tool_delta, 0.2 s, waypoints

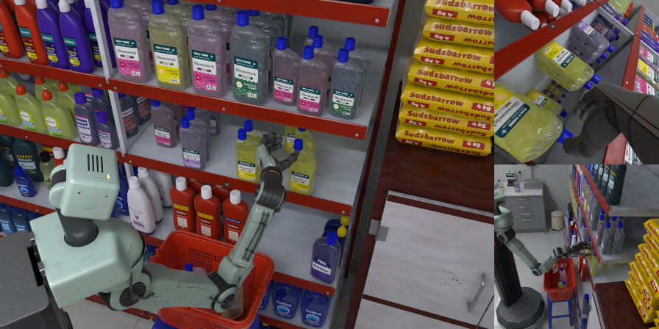R 127 976 1258, 68 4 73, -73 0 68, 52, tips 20 21 149, 27 92 150, 5 92 150, -16 92 146. Base. Camera 2247, 0 64 77, 100 0 0

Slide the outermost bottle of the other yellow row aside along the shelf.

R502488521495499500499t500502500i500500500m500499500r500499500 B500500500
